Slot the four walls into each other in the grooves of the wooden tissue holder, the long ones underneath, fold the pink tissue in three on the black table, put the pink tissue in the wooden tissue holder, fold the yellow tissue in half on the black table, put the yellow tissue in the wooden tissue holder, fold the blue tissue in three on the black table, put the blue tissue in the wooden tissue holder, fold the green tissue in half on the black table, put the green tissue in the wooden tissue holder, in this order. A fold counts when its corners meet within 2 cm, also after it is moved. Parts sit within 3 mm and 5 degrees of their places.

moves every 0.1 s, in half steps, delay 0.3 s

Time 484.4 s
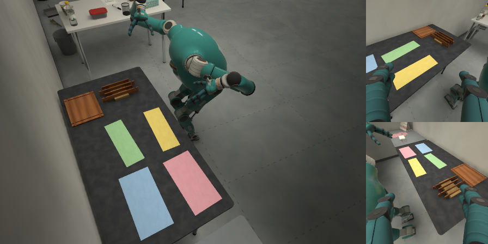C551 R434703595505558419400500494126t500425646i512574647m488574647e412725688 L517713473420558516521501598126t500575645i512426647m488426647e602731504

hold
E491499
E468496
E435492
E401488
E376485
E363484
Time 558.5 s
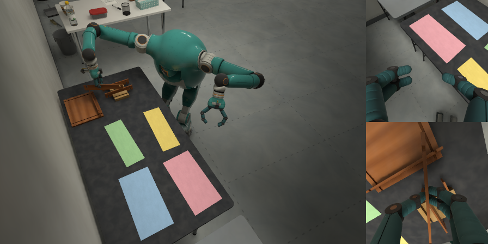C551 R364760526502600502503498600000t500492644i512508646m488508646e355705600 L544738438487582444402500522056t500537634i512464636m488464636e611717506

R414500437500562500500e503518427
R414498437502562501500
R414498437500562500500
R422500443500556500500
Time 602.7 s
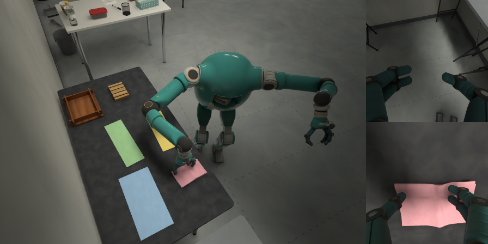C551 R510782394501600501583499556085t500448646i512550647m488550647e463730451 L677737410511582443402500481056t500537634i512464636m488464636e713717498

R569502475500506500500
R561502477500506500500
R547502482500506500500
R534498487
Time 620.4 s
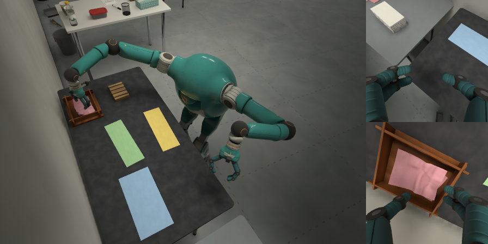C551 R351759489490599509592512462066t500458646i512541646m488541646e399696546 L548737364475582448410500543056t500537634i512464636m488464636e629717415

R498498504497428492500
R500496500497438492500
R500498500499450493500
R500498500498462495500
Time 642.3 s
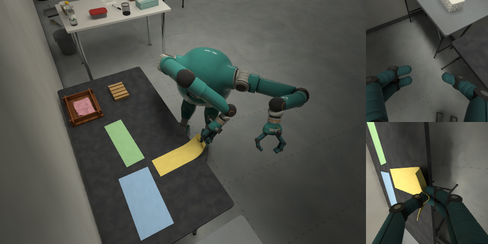C551 R537769436448580470570560539000t500494646i512504648m488504648e504684468 L611737398496582442400500506056t500537634i512464636m488464636e667717475

R475444488519500465500e402472496
R451454472519500465500e386486496
R437464463518500466500
R429478460519500468500
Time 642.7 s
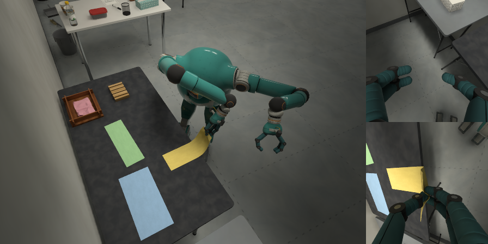C551 R539757437469593482581536546000t500494646i512504648m488504648e488677467 L611738398496582442400500506056t500537634i512464636m488464636e667717475

R430486461516500471500
R441494467513500476500
R458496476509500483500
R480498488
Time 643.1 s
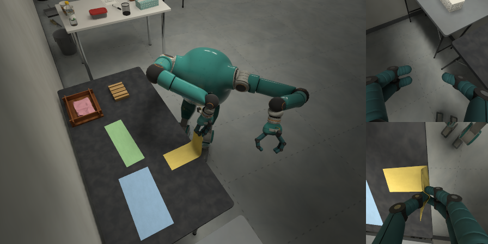C551 R525752430492600496587509549000t500494646i512504648m488504648e464680467 L610737398496582442400500506056t500537634i512464636m488464636e667718475

R496500496501500499500
hold
R500500500
hold
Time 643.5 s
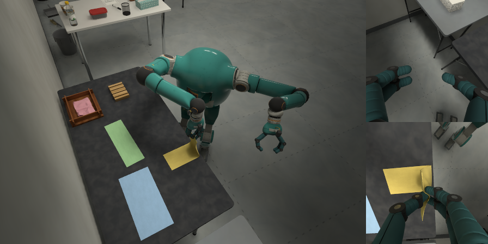C551 R520751427500600500587500549000t500494646i512504648m488504648e457683467 L610737398496582442400500506056t500537634i512464636m488464636e667717475

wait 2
R482506490503498494500
R464514479507498487500
R447522468510498482500
R440524463512496480500
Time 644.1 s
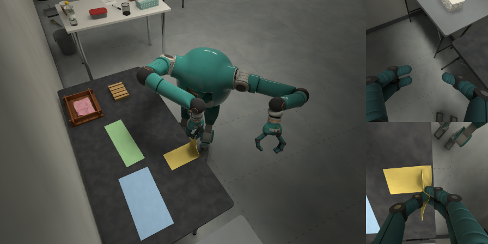C551 R519751426501600501587498550000t500494646i512504648m488504648e456684467 L611738398496582442400500506056t500537634i512464636m488464636e667717475

R434526460512496478500
R436528462512498478500
R443530466512498480500
R453530471509498483500
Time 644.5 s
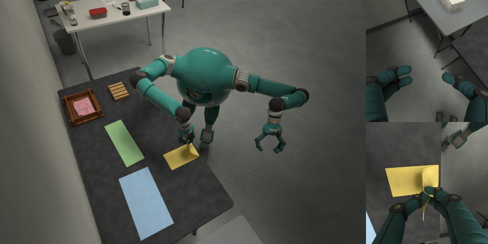C551 R507756419516598510584481550000t500494646i512504648m488504648e445693467 L611738398496582442400500506056t500537634i512464636m488464636e667717475

R462530475507498485500
R468530481507500487500
R472530482506500489500
R474532484506500489500
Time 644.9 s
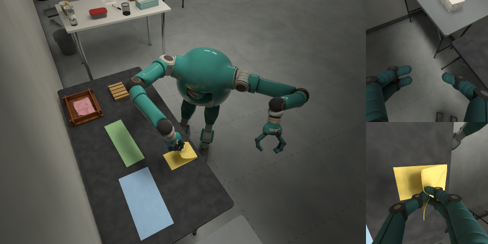C551 R497763413529594517580466549000t500494646i512504648m488504648e441702467 L611738398496582442400500506056t500537634i512464636m488464636e667718475

R475532485506500489500
R476534484507500490500
R476530484507500490500
R480528488504500490500
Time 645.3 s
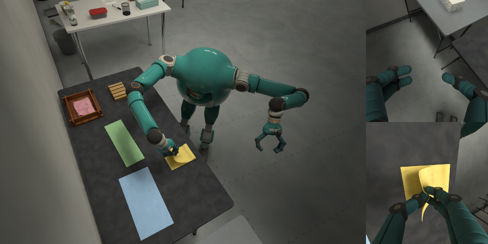C551 R491769409537590522577457547000t500494646i512504648m488504648e440709465 L611738398496582442400500506056t500537634i512464636m488464636e667717475

R487518493503500494500
hold
hold
hold
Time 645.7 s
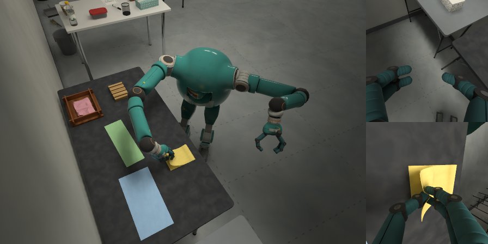C551 R487775407543587526574450545000t500494646i512504648m488504648e442715464 L610738398496582442400500506056t500537634i512464636m488464636e667717475

hold
hold
R500500500499500501500i500489494m500489494
Rt500506496i500497497m500496497
R499502499498500504500t500493499i500508499m500508499
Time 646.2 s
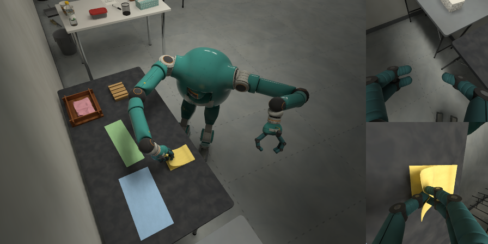C551 R487775407542587526574450545000t500494646i512504648m488504648e443715464 L610738398496582442400500506056t500537634i512464636m488464636e667717475

R499504499496500507500t500486499i500514499m500514499
R500504500496500507500t500484500i500516500m500516500
R500502500496500507500t500490500i500510500m500511500
R500502500t500496500m500504500
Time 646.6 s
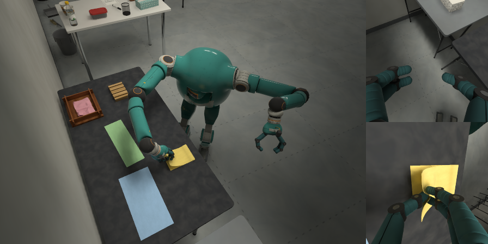C551 R487775407540588524575453546003t500489645i512509646m488509646e442715464 L611738398496582442400500506056t500537634i512464636m488464636e667717475

R497500497497500506500
R486496491494500508500
R476488487493500513500t500501500
R466482482491500517500
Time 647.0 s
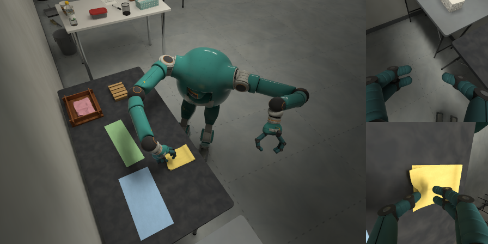C551 R487776407536591522577458547023t500479645i512519646m488519646e442713464 L611738398496582442400500506056t500537634i512464636m488464636e667717475

R469476482488500520500t500495500i500505500m500505500
R500464500485500525500t500486500i500514500m500514500
R535458522482500528500
R568466540484500526500e507434513
